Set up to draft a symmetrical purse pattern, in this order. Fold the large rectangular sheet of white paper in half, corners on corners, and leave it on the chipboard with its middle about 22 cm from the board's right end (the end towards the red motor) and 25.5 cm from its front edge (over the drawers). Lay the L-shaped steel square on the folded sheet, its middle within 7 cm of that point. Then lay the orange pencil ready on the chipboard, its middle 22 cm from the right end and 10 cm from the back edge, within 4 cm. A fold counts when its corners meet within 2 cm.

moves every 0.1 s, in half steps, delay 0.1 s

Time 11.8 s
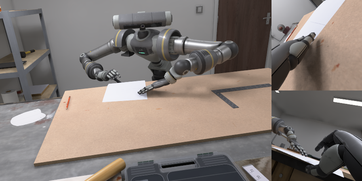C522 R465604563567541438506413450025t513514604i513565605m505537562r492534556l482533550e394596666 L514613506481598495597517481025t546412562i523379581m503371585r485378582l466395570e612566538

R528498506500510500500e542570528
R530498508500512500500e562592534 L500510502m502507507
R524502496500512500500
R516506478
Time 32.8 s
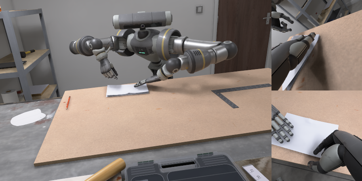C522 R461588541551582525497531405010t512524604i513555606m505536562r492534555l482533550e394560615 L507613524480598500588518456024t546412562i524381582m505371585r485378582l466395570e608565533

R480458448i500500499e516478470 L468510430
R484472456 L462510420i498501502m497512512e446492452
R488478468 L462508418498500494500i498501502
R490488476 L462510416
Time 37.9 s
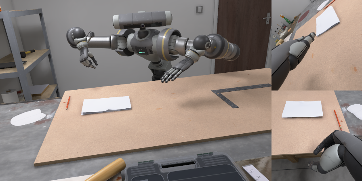C522 R433578553556582511473531409009t512524604i513555605m505536562r492534555l482533550e387556642 L542587489489599497586511550024t546412562i522379581m504371586r485378582l466395570e621573552

L564494506504462498500
L566496508504462498500
L572494510504464498500
L580500514504464498500
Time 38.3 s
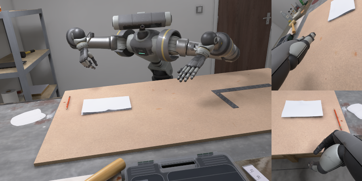C522 R433578553556582511473531409009t512524604i513555605m505536562r492534555l482533550e387557641 L557586491492600497568508573024t546412562i522379581m504371586r485378582l466395570e625577563

L584504512504464496500
L584508514504464496500
L582510516504464498500
L578514518504462498500
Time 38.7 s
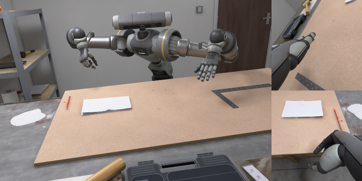C522 R433578553556582511473531409009t512524604i513555605m505536562r492534555l482533550e387557641 L576587494495600498545504589024t546412562i522379581m504371586r485378582l466395570e627582574

L576520518504462496500e506506550
L574522516504464496500e506502550
L574522518504464498500
L574522518504464498500
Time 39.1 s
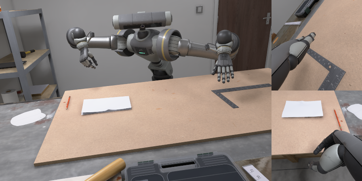C522 R433578553556582511473531409009t512524604i513555605m505536562r492534555l482533550e387557641 L593591498497600500518501598024t546412562i522379581m504371586r485378582l466395570e629583586

L570522516504464498500
L560518514504470498500
L548514512502476498500
L534510508502482498500
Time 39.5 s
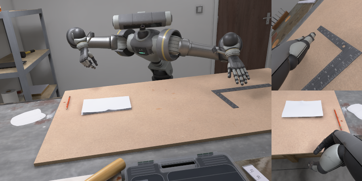C522 R433578553556582511473531409009t512524604i513555605m505536562r492534555l482533550e387557641 L607595502497600502494498600024t546412562i522379581m504371586r485378582l466395570e628585593

L524508506502488498500
L512504502
L504502500500498500500
L500500500
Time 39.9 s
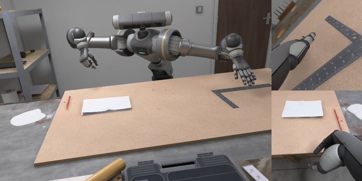C522 R433578553556582511473531409009t512524604i513555605m505536562r492534555l482533550e387557641 L612597503498600503486497599024t546412562i522379581m504371586r485378582l466395570e628585594

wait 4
R500498502
hold
hold
hold
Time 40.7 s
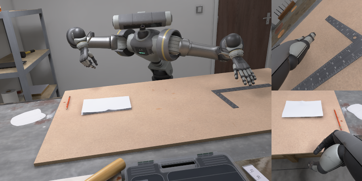C522 R433578553556582511473531409009t512524604i513555605m505536562r492534555l482533550e387557642 L612597503498600503485497599024t546412562i522379581m504371586r485378582l466395570e628585594

Lt503502501i499501502m500501501
Lt516516510i497508509m499519514r501507507l500501501
Lt518540525i493516514m499558518r502540520l501516512
Lt500564537i492523517m501584492r505576505l509551515
Lt465577534i494523514m502568466r506576471l515568490
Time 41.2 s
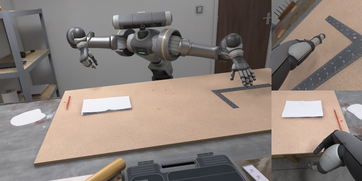C522 R433578553556582511473531409009t512524604i513555605m505536562r492534555l482533550e387557642 L612597503498600503486497599023t563436578i517390592m502410605r486402598l467405579e628585594

Lt455561519i497517509m503535460r504547457l513552469
Lt463534505l510522468
Lt483518497l505503485
Lt490508498m500500497r500500495l502500495
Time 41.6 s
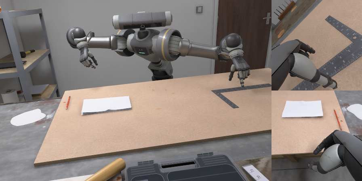C522 R433578553556582511473531409009t512524604i513555605m505536562r492534555l482533550e387557642 L612597503498600503486497599056t519506605i513411604m505464564r491466559l482468554e628585594

L500502500t494497500i500503501l501500496
L500508500t496492498i500506502
L500514500t498488493i499509498
L500518500498500498500t500488488i500511493
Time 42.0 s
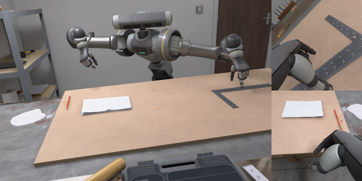C522 R433578553556582511473531409009t512524604i513555605m505536562r492534555l482533550e387557642 L612598503498600503485497599047t513500602i513418606m505463562r491466556l482468550e628585595

L500520500t500491489i500510489
L500522500t500496494i500506491
L500522500498500500500t500498497i500503494
L500522502t500498500i500502501
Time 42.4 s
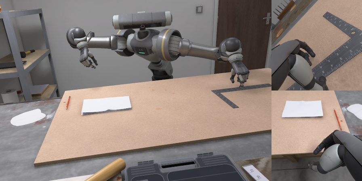C522 R433578553556582511473531409009t512524604i513555605m505536562r492534555l482533550e387557642 L612603503499600501486499599033t513492592i513429594m505463562r491466556l482468550e627587597

L500520502498500498500t500491499i501509500m500500498r500500498l500499499
L500516500t500499500i500501500m500501500r501500500l500499500
L500512500t500495499i500505497m500500499r500500499l500500499
L500508500t500505500i500496497m500500501r500500501l500500501
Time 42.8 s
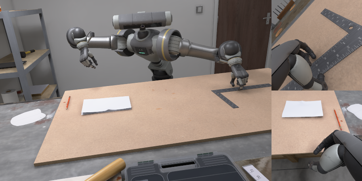C522 R433578553556582511473531409009t512524604i513555605m505536562r492534555l482533550e387557642 L612607503500600500486499599026t513487592i513433594m505464562r492466555l482467550e627589598

L500504500i500497498
L500502500t500504500
L500502500
hold
Lt499500500i499500500
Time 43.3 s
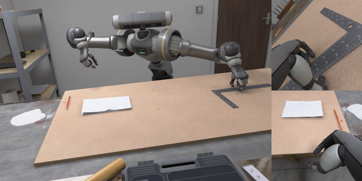C522 R433578553556582511473531409009t512524604i513555605m505536562r492534555l482533550e387557642 L612607503500600500486500599032t512491591i513431592m505463562r492466556l482467550e627589598

Lt499501500
hold
Lt500498499i500503499
L500502500t501496499i501505500
L500504500
Lt501495500i501505500
Lt501496500i501505500
Li500505500
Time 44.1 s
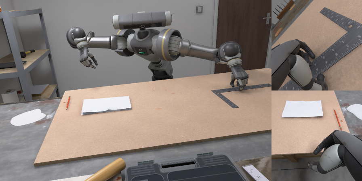C522 R433578553556582511473531409009t512524604i513555605m505536562r492534555l482533550e387557642 L612608503500600500486500599024t513486590i514436591m505463562r492466556l482467550e627589598

Lt500498500i500505501
Lt500498500i500500501
Lt500497499i501504499l500500499
L500504500t501486496i503514494m500500498r500500498l500500498
Lt502477491i504523487m500500497l501500498
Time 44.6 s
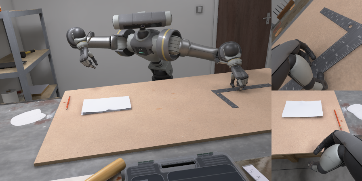C522 R433578553556582511473531409009t512524604i513555605m505536562r492534555l482533550e387557642 L612608503500600500485500599021t514484591i514438591m505463562r492466555l482467550e627589598

Lt503474490i505525486r500500497l501500498
Lt502473488i504526485m500500497l501499498
Lt501472488r500500498
Lt503472487m500500497r500500498l500500498
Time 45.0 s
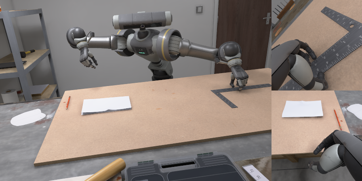C522 R433578553556582511473531409009t512524604i513555605m505536562r492534555l482533550e387557642 L611607503500600500485500599020t514484591i514439591m505463558r492466552l482466547e627589598

Li505527484r500500498l500500498
hold
L500500500m500500498r500500498l500500498
L500498500
L500492500
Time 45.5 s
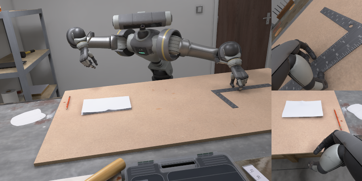C522 R433578553556582511473531409009t512524604i513555605m505536562r492534555l482533550e387557641 L612607503500600501485499599020t515483591i515438592m505463555r492466550l482466545e627589598

L500484500m500499498r500499498l500499499
L498476498
L494470498
L484470500
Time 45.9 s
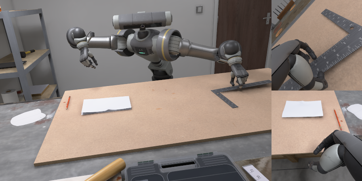C522 R433578553556582511473531409009t512524604i513555605m505536562r492534555l482533550e387557642 L611605503500600501486499599020t515483592i515438592m505462553r492465548l482466543e627588597

L466478498498504500500
R500502500 L450486496498506500500
L440492496500508500500
L432496496500508500500
